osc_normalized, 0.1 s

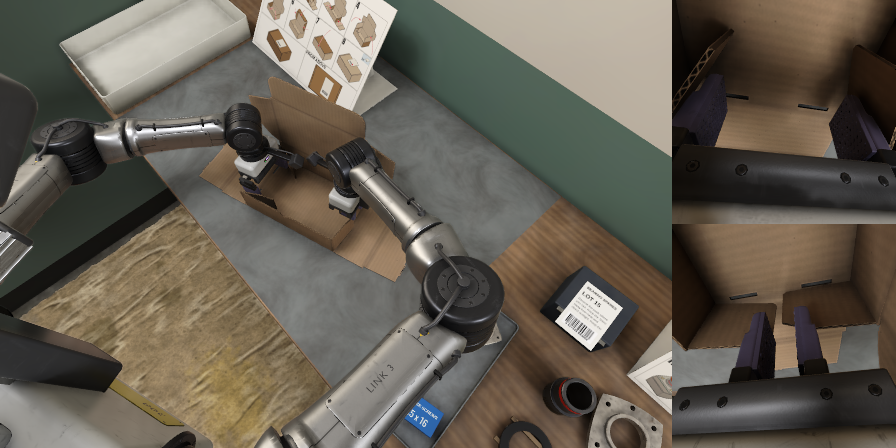R 581 -106 76, 1 0 -100, 100 -3 1, 21. L 578 115 37, 0 -14 -99, -100 3 0, 94. Base. Camera 193 -299 878, 38 23 -90, 48 -88 -2

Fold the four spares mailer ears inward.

[0.000, 0.000, 0.000, 0.000, 0.000, 0.000, 0.54, 0.008, 0.132, 0.015, 0.017, -0.001, 0.000, -1.00, 0.000, 0.000, 0.000]
